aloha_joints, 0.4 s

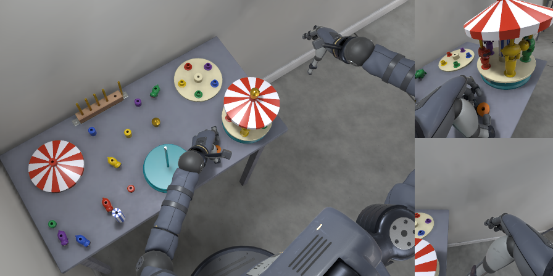R joints 106 73 -118 97 67 -42 68, 593 -421 1077, 13 27 -96, 90 -44 0, 96, tips 15 -12 123, 21 106 124, 4 106 125, -13 107 122, -28 104 102. L joints 29 5 -52 70 34 -43 25, 519 -103 817, -18 -38 -91, -91 41 1, 25, tips 16 -19 106, 17 -75 107, 6 -44 75, -10 -40 66, -22 -39 60. Torso joints 811. Base. Camera 124 202 2216, 30 -19 -94, -45 -89 4
[0.503, 0.088, -0.900, 1.226, 0.593, -0.755, 0.441, 0.26, 0.016, -0.019, 0.106, 0.017, -0.075, 0.107, 0.006, -0.044, 0.075, -0.010, -0.040, 0.066, -0.022, -0.039, 0.060, 1.841, 1.275, -2.065, 1.690, 1.172, -0.733, 1.186, 1.00, 0.015, -0.012, 0.123, 0.021, 0.106, 0.124, 0.004, 0.106, 0.125, -0.013, 0.107, 0.122, -0.028, 0.104, 0.102, 0.811, 0.000, 0.000, 0.000]

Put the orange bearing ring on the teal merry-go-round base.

[0.502, 0.082, -0.901, 1.194, 0.600, -0.730, 0.426, 0.26, 0.016, -0.019, 0.106, 0.017, -0.075, 0.107, 0.006, -0.044, 0.075, -0.010, -0.040, 0.065, -0.022, -0.039, 0.060, 1.841, 1.275, -2.065, 1.689, 1.173, -0.733, 1.186, 1.00, 0.015, -0.012, 0.123, 0.021, 0.106, 0.124, 0.004, 0.106, 0.125, -0.013, 0.107, 0.122, -0.028, 0.104, 0.102, 0.810, 0.000, 0.000, 0.000]
